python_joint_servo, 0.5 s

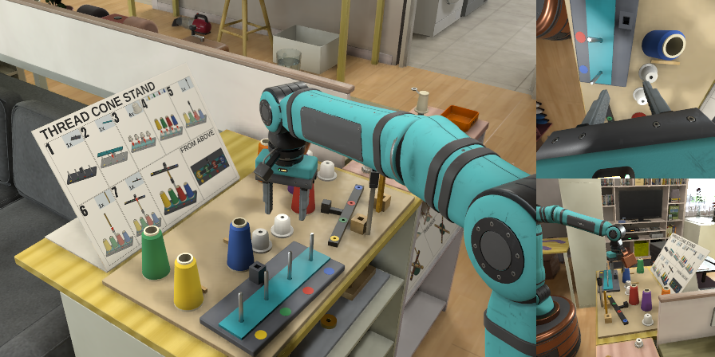R joints 3 8 96 0 76 45, 731 -34 130, -1 0 -100, 74 67 0, 59. Camera -101 484 820, 73 -42 -53, -50 -87 0
arm.servo_j([0.051, 0.136, 1.674, -0.001, 1.334, 0.782])
arm.gripper.move(0.059)

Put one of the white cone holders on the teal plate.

arm.servo_j([0.095, 0.264, 1.569, -0.002, 1.308, 0.367])
